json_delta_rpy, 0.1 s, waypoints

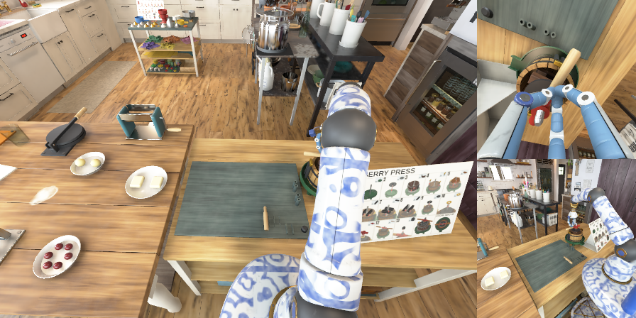R 610 -182 213, 0 0 -100, 98 -19 0, 0, tips 0 -7 146, 7 0 146, -2 3 145. Base. Camera 19 153 796, 68 1 -74, 2 -100 0

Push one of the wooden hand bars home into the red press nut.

{"arm": {"position": {"x": 0.3, "y": -3.5, "z": -2.0}, "rotation": {"roll": -0.5, "pitch": 0.2, "yaw": -0.4}, "grip": 0.31, "thumb": {"thumb_x": 0.0, "thumb_y": 29.0, "thumb_z": -21.1}, "index": {"index_x": -35.5, "index_y": -17.0, "index_z": -33.5}, "middle": {"middle_x": 31.9, "middle_y": -19.5, "middle_z": -32.5}}}
